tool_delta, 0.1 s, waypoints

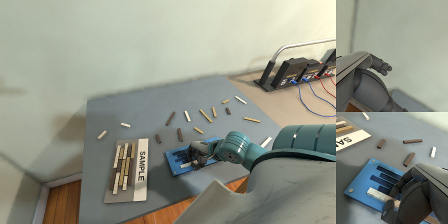R 90 560 282, -28 93 -25, -25 18 95, 1, tips 17 35 106, 18 57 108, 7 44 63. L -341 -24 169, 49 50 71, 86 -11 -51, 96, tips 15 12 123, 21 -106 124, 4 -106 125. Base. Head -41 44. Camera 1430, 0 70 71, 100 0 0

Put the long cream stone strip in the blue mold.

R501502500500499501499t501505497i501495497m500500500 L500500500500500500500 B500500500 E500500
